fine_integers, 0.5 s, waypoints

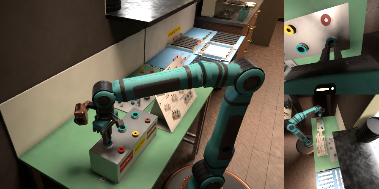R 455 322 962, 0 0 -100, -2 100 0, 14. Base. Camera -27 892 1666, 41 -73 -54, -86 -51 3
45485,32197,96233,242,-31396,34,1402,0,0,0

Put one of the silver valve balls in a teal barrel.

45403,32292,95412,219,-31416,56,0,3,17,0
